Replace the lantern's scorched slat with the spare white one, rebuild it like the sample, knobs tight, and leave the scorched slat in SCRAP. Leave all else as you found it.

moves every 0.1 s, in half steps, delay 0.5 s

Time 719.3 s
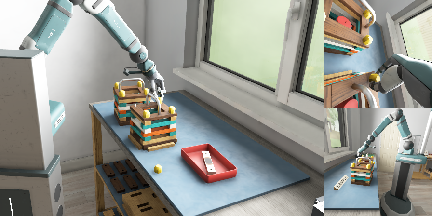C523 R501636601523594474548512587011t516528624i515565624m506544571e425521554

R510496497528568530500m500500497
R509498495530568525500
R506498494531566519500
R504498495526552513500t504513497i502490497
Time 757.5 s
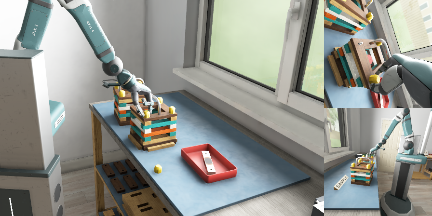C523 R489636563524594475573500569015t513525624i516566625m507544566e411512537

R500498500503504501500m500500497
R503496496516524505500m500500497
R503496494529546511500t504523492m500500497
R504498491536556512500
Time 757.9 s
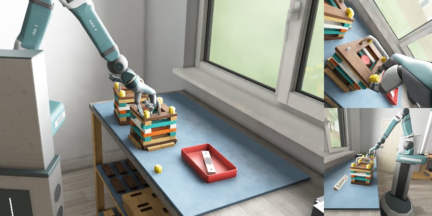C523 R489636562508599486587500549011t514527624i516564625m506543571e412512537

R503498489539558508500t508523493m500500497
R500498488540558503500
R499498489540552498500t507517495i501484494
R498498492527534499500t502506499i500495499m500500501
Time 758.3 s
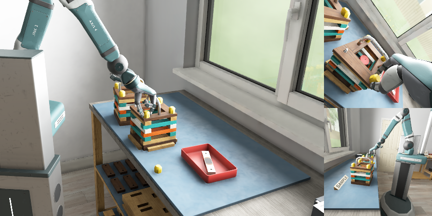C523 R489636562505599491591500542010t513528624i516563625m506543568e412512536

R499498494509512500500t501498500i500501500m500500502
R502496499487484501500t502496500i501503500
R502496504469460501500t502496500i501503500
R501498506462450498500
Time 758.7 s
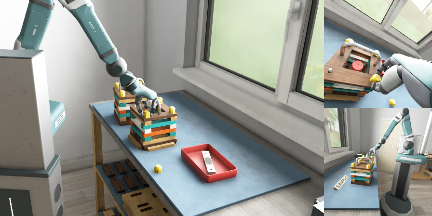C523 R489636562500598519600500501009t510528624i517563625m506543564e412512535

R501500506464450497500t500499500i500501500
R498500505468452495500
R498500505473458492500t502499501i499501500m500500503
R497500504484474495500t503500501i498502500m500500506
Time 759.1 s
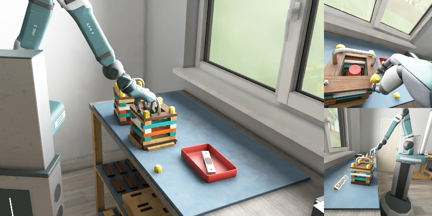C523 R489636562503597526600500492013t509526624i517565625m506543566e412512535

Rt504500500m500500506
Rt503500500m500500505
Rt502500500
R500500500502502499500t501506500i500495500
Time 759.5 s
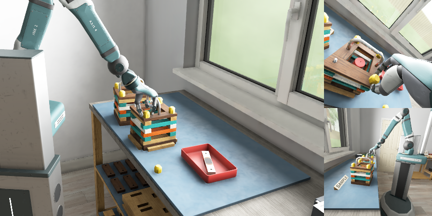C523 R489636562500600500596500528016t510524624i517567625m506543566e412512536

R502500499507510501500t501502500i500498500
R501500497512518505500t501510498i501490498m500501499
R501498497509514504500t502518495i502484495m500500497
Rt502524492i503478492
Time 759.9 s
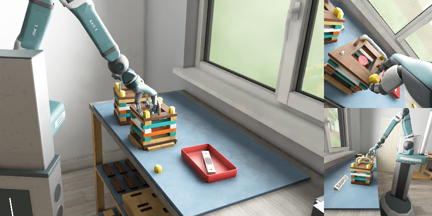C523 R489636562503600492592500539017t514524624i515569625m506543572e412512536

Rt503522493m500500497
R502498499503504501500t503524492i503479492m500500497
R503498496517524502500m500500497
R502496495532546505500m500500497
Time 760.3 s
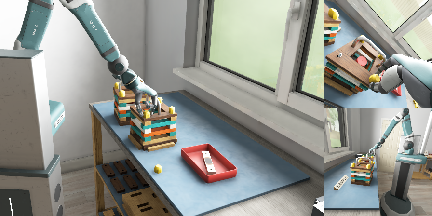C523 R489636562501600497595500532013t515526624i516566625m506543573e412512536

R500498491540556503500m500500497
R499498489543556499500
R498498488544554497500t509523493m500500497
R496500489544550492500t508517495i503484495
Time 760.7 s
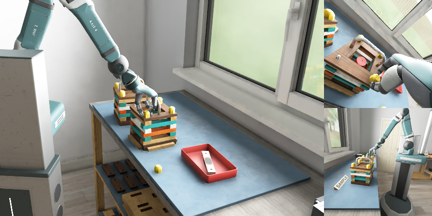C523 R489636562500600499596500529010t514528624i515564624m506543569e412512536

R497498490528532494500t503506499i501495499m500500501
R499498494508510498500t502499500i500501500
R502498499483484502500t502496500i499502499
R504496503465464508500i499502499
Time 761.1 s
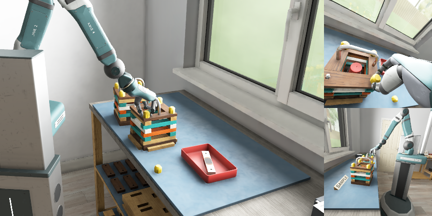C523 R489636562503597526600499492009t509529623i515563624m507543566e413512535

R505496504460456506500t501498500
R504498507461454503500i500501500
R502498508464454501500i500500501
R501498506470458498500
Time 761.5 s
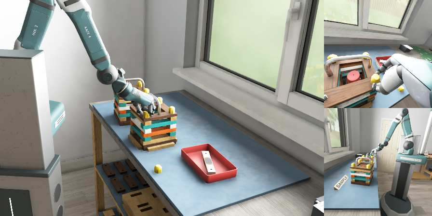C523 R489636561514589543595500470011t508528623i516565625m507543566e414512535

R499500503483474498500i500499500
hold
Rt501500500i500500499m500500501
Rt503499501i500502501m500500504
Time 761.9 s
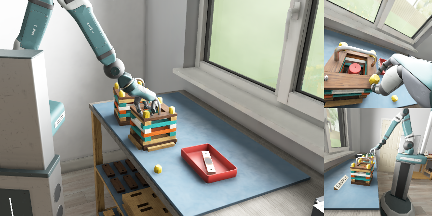C523 R489636561501598520600499500015t510525623i515567624m507543566e412512535

Rt505504501i500497501m500500508
R500500500503504501500t504501501i500500501
R500500500503506501500t503510499i501491498m500500502
Rt503518495i502484494m500500497
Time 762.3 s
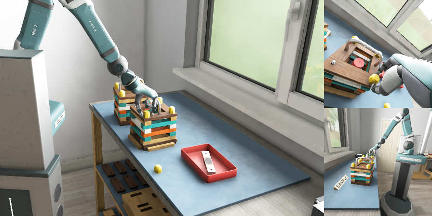C523 R489636561499600505598500520015t510525623i515567625m507543566e412512536

R500498500500500500500t503525492i503478492
R500498500500500500500t503523492m500500497
R502496499503504501500t503524492i504479492m500500497
R501496497514520501500m500500497
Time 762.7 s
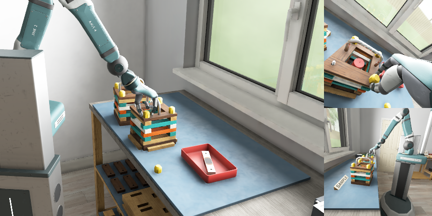C523 R489636562499600506598500518014t513525624i515566626m507543573e412512536

R500498496526536502500m500500497
R499498494534544500500m500500497
R498498492535544497500
R498498492536542494500t508523493i502478492m500500497
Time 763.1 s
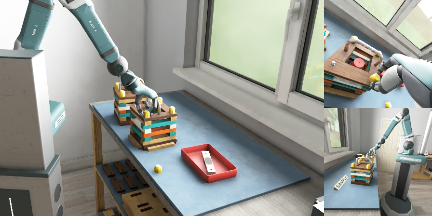C523 R489636562499600507599500517010t514528624i515564625m507543570e412512536

R498498492535538492500t507517495i501483494m500500498
R498498492524524494500t504505499i501494498m500500501
R500498496507508496500t502498501i501501500
R502498499483484502500t503496501i501503500
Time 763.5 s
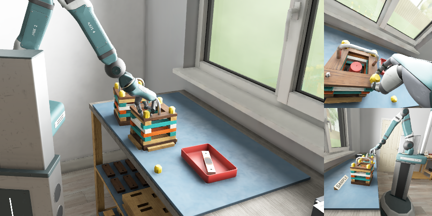C523 R489636562501597524600500495009t510529623i517564625m507543566e412512535

R504496503465464508500
R505496504458454507500
R504498507461452503500t500500499i500499500
R502500508464454501500t500500499i500499500
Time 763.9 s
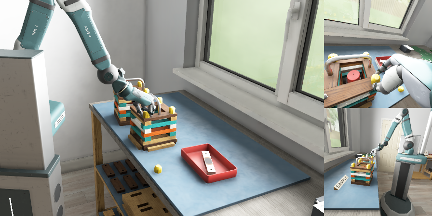C523 R489636561514589543595500469009t507530623i516564625m507543564e414512535

R499500507470460500500
R499498503483476498500
hold
R499500503500498500500
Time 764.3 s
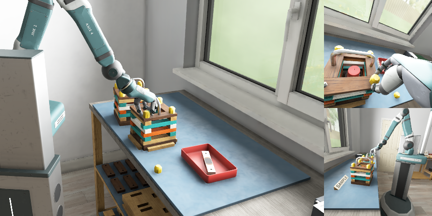C523 R489635561503596526600499491015t509526624i517567625m507543566e412512535

hold
R500500500t500499500i500502500
hold
R500498500500500500500
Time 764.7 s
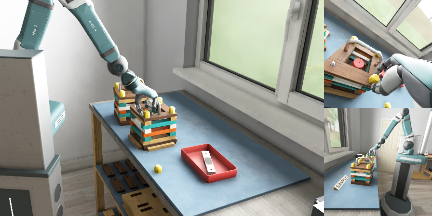C523 R489635561499600506598500519015t510525623i517566625m507543566e412512536

R500482500t502498501i499502500m500500503
R501464497t504496501i499504500m500500506
R505456488500504500500t504497501m499500506
R511464478501508502500t504498500i499503500m499500505
R521502459503514501500t502499500
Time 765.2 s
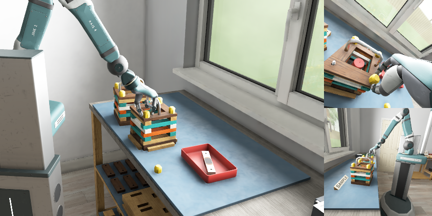C523 R489635562499600506598500519016t509525623i517568625m507543566e412512536

R529542441502520499500
R530562431503522501500
R529564427503522501500m500501501
R523564426502522499500
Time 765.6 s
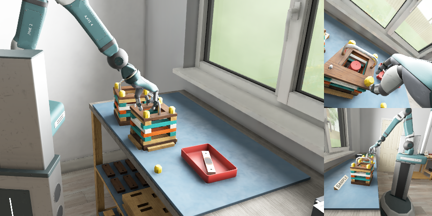C523 R490628560499600506598500518021t513522624i516572625m506543572e407510534

R520564425502522499500
R519564423502522499500
R517562422502522499500
R513558424502520499500
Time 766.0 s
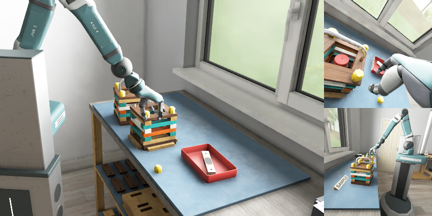C523 R496637548499600508600501503022t515521624i516573625m506543573e414512533

R509556429502520499500
R506544444502516499500
R503530460499510498500
R501514477499504498500
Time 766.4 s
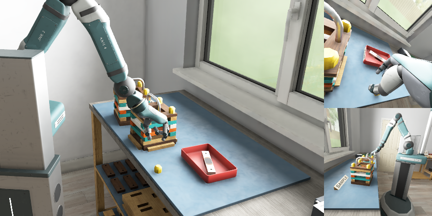C523 R500651533501600510599501487023t515521624i516573625m506544574e429519529

hold
hold
hold
R499518498502502499500
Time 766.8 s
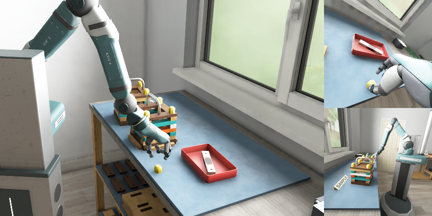C523 R502661520503599511597500474023t515521624i516573625m506544574e440527523

R499538498502504499500
R500546500
R500540500
R498524501500500500500
hold
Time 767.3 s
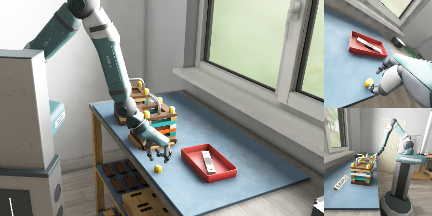C523 R502662518503599511596500473023t515521624i516573625m506544574e441528521

hold
Rt501504500i500496500
hold
hold
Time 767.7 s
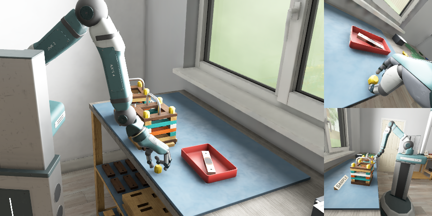C523 R502671518504599512596500471023t515521624i516573625m506544574e448534520

Rt500503500i499496500
hold
Rt500503500i500496500
Rt500503500i500495500
hold
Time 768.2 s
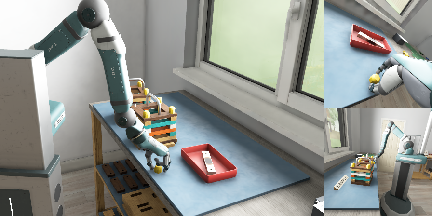C523 R502672518504599512596500471019t515523624i516570625m506544574e448535520

Rt500501500i500498500
Rt500505499i501495498m500500498
Rt500509498i501492497m500500497
Ri501492498m500500497
Rt501510498i501492498m500500497
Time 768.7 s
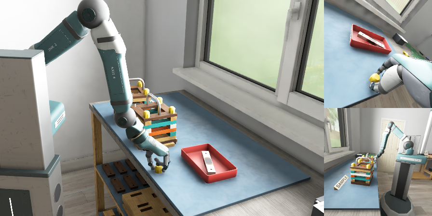C523 R502672518504599512596500471013t515527624i515566625m506544574e448535520

Rm500500497
Rt501510498i501491498m500500497
Rm500500497
hold
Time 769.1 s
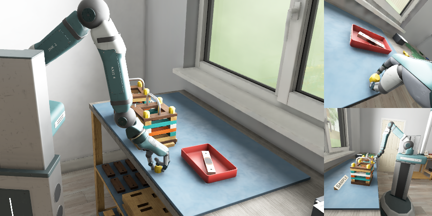C523 R502672518504599512596500471012t515527624i516564625m506544573e448535520

Rm500500497
hold
Rm500500497
hold
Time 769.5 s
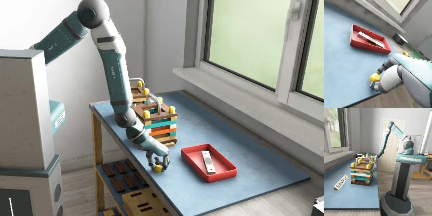C523 R502672518504599512596500471011t515528624i515564625m506544569e448535520

R500496500
R500480500m500501498
R500458500
R497432499
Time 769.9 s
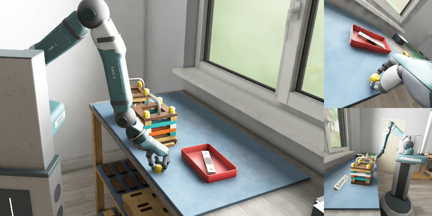C523 R502672518504599512596500471011t515528624i515564625m506544565e448535520

R497412499
R501402502
R501400506
R499402519500496500500
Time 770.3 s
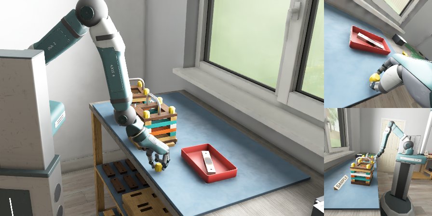C523 R502669518504599512596500471011t515528624i515564625m506545563e447534520

R499406535500492500500
R495422557501486502500
R492438577501480502500
R488458591500478500500
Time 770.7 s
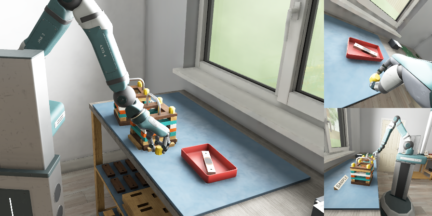C523 R502650518504599512596500471011t515528624i515564625m506545562e433522522

R486472599500476500500
R479482603500474500500
R473486604500474500500
R467486602501474502500
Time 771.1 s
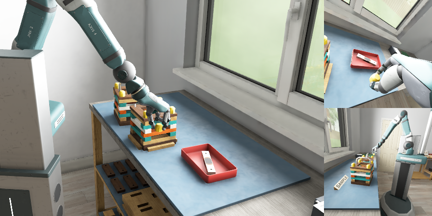C523 R501631527503599512598500479011t515528624i515564625m506545562e416513526

R463486603501474502500
R457486601502474499500
R454486598502474499500
R447486595503474501500
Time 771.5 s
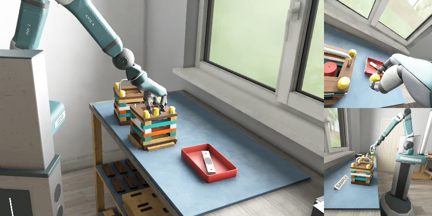C523 R497625547501599512600500497011t515528624i515564625m506545562e408510531

R445490592501474502500
R448508579501478502500
R455528563501482502500
R473542538502488499500
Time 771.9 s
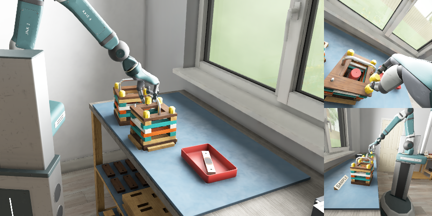C523 R489622567499599511599500516011t515528624i515564625m506545562e402509533

R489542517502496499500
R497526506
R499510503
hold
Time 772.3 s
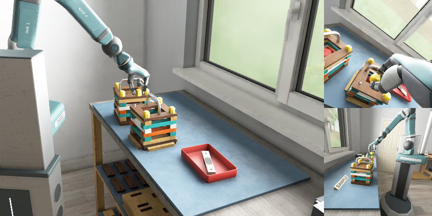C523 R478622584496599511594500533011t515528624i515564625m506545562e398509535

hold
R500512500t501511497i502489497
R499522498t501514496i502486496
R499524498
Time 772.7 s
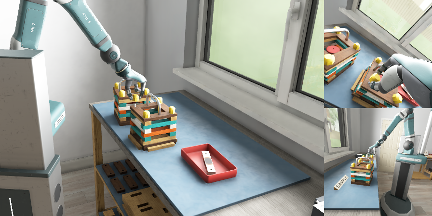C523 R476629587496599511593500536011t515528624i515564625m506545562e403510538

R500518500t501515496i502484495
Rt502515496
R500502500
hold
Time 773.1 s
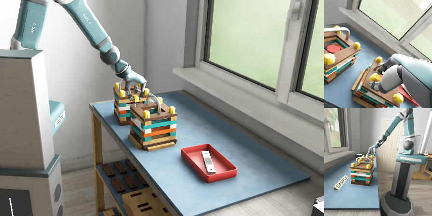C523 R476631587496599512593500536011t515529624i515564625m506545562e404510539

hold
R500502500
R500506500
R500508500
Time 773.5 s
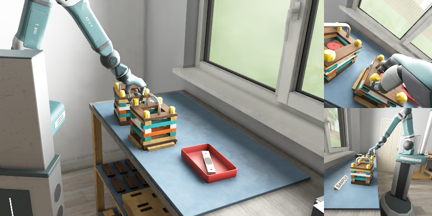C523 R476634587496599512593500536011t515529624i515564625m506545562e407511541

R500508500
hold
hold
hold
R501500497514520504500t501520494i503481494
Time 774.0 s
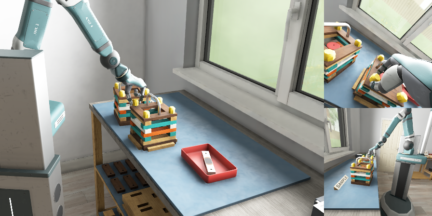C523 R476634587496599512593500536011t516529624i515564625m506545562e408511541

R502500495528540510500t501515496i502485496
R501500493536546508500t501505499i501495499
R499500494530536504500t501499500i500502500
R501498502492488498500t501497500i500504500
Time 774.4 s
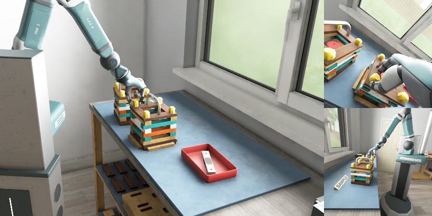C523 R476635587496599512593500536011t516529624i515564625m506545562e409512542

R500498509450438488500t502496500i500504500
R498498513437412477500t501497500
R495498512439406467500t500506500i500495500m500498512
R490500510446406456500t499506500
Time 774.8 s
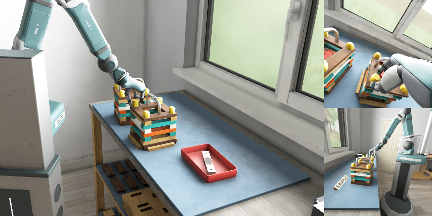C523 R476635587496595529599499514011t514528624i515563625m506545562e409512541

R488502507457420455500i500494500
R496500502491484491500t500504499i501495499m500501503
R506496499526552531500t501511497i502487496m500501498
R511496494547588545500t502519494i503480493m500500497
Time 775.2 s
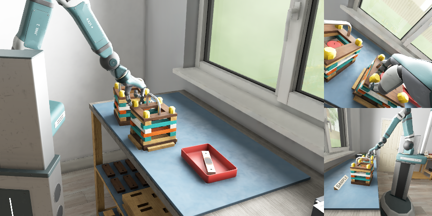C523 R476635587499600505589498545017t516524624i515568626m506545562e408512542

R508498489558596539500t502516496i502484495
R502500487565594526500t501505499i501496499m500500501
R499500487560580517500t501498500i500503500m500500502
R500498496511516503500t501496500i500505500
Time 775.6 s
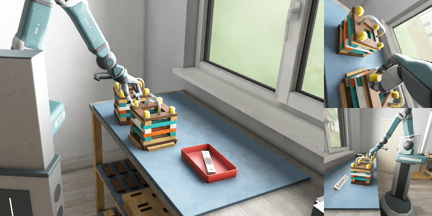C523 R476635588524596484558499581012t515528625i515565626m506543574e407512543

R501496506460448490500t502494500i500506500m500500501
R500496512437414477500t501495500i500506500m500500501
R495498512439406467500t501506500i500495500
R490500508446406456500t500507500i500494500
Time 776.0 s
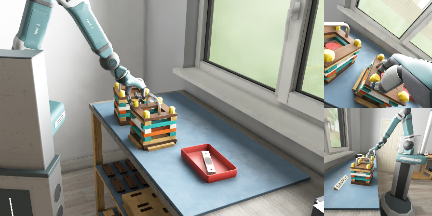C523 R476635588496598520597498526010t513528624i515564626m506543571e409512541

R488502507457420455500t500504500i500496500
R496502502491484491500t500506498i500495498m500500499
R508500498526554531500t501513496i502487496m500500497
R511498494547588545500t502520494i503480493
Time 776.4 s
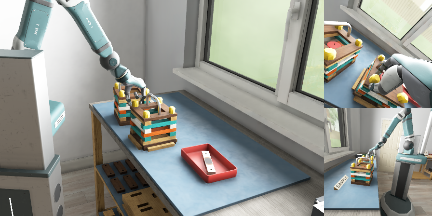C523 R476635588499600505589499546019t515523624i515570626m506543573e408512542

R507498492557594537500t501513497i501488497
R502500487565594526500t501504499i500497499m500500501
R501502486560580517500t501499500i500503500m500500502
R502500495513516502500t501496500i500504500
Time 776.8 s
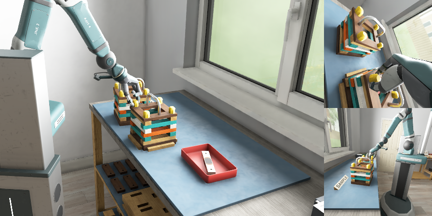C523 R475635588524596484559499581013t515527625i515566626m507543574e407511542

R501496506460448490500t501497500
R500496512438414479500i500502500
R495498512440406469500t501505500i500496500m500500501
R489500508446406456500i500494500
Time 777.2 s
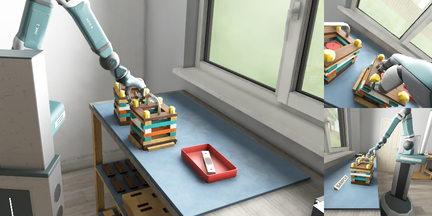C523 R476635588496598520597499526011t513528624i515565625m507543571e408512541

R488502507457418455500i500496500
R496500502492484490500
R508500498526554531500t501510497i502489497m500500498
R511500494547586545500t502517495i503482494m500500497
